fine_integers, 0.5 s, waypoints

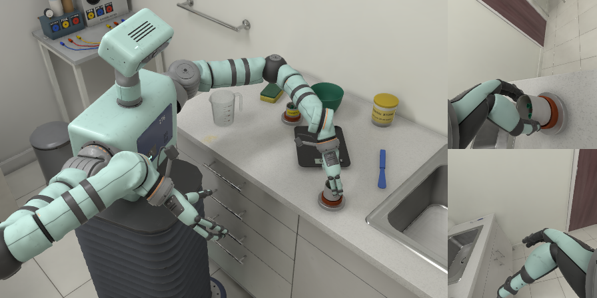R 395 -243 296, 49 68 -54, 65 -70 -29, 81, tips 13 -10 103, 18 89 104, 3 90 105. L 578 169 66, 21 13 -97, -51 86 1, 44, tips 15 -11 105, 20 -68 105, 6 -66 105. Base. Camera 711 -845 1031, -33 69 -64, 91 40 -4
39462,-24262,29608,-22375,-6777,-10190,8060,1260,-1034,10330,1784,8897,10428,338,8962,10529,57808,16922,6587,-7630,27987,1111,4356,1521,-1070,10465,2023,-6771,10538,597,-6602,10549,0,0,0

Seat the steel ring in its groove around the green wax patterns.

39484,-24267,29617,-22366,-6772,-10195,8060,1258,-1031,10331,1785,8896,10429,337,8961,10529,57811,16942,6238,-7562,27728,1189,2881,1636,-4568,9366,1822,-4834,10156,532,-4959,10100,-5,1,-4
